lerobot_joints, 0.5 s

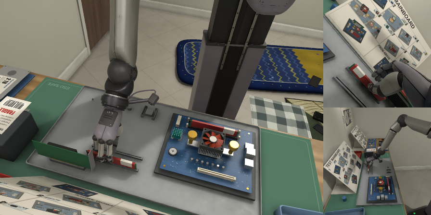R joints 121 54 -2 90 -23 20 -19, 512 -443 849, 19 -6 -98, 95 -26 20, 16, tips 13 25 104, 20 54 105, 5 54 105, -8 34 56. Torso joints 816. Base. Camera 832 -347 1361, -69 4 -73, 0 100 6
{"j1.pos": 121.4, "j2.pos": 54.3, "j3.pos": -2.0, "j4.pos": 89.5, "j5.pos": -22.8, "j6.pos": 19.9, "j7.pos": -19.3, "grip.pos": 20, "thumb_x.pos": 13.0, "thumb_y.pos": 25.3, "thumb_z.pos": 104.0, "index_x.pos": 19.8, "index_y.pos": 53.8, "index_z.pos": 105.1, "middle_x.pos": 4.9, "middle_y.pos": 54.3, "middle_z.pos": 105.0, "ring_x.pos": -8.4, "ring_y.pos": 33.6, "ring_z.pos": 55.5, "t1.pos": 815.6, "forward.pos": 0.0, "left.pos": 0.0, "turn_left.pos": 0.0}

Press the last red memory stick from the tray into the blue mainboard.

{"j1.pos": 117.7, "j2.pos": 54.7, "j3.pos": 0.5, "j4.pos": 87.8, "j5.pos": -23.7, "j6.pos": 20.5, "j7.pos": -18.8, "grip.pos": 20, "thumb_x.pos": 13.1, "thumb_y.pos": 25.0, "thumb_z.pos": 104.1, "index_x.pos": 19.8, "index_y.pos": 53.8, "index_z.pos": 105.1, "middle_x.pos": 4.9, "middle_y.pos": 54.4, "middle_z.pos": 105.0, "ring_x.pos": -8.4, "ring_y.pos": 33.6, "ring_z.pos": 55.6, "t1.pos": 815.6, "forward.pos": 0.0, "left.pos": 0.1, "turn_left.pos": 0.0}
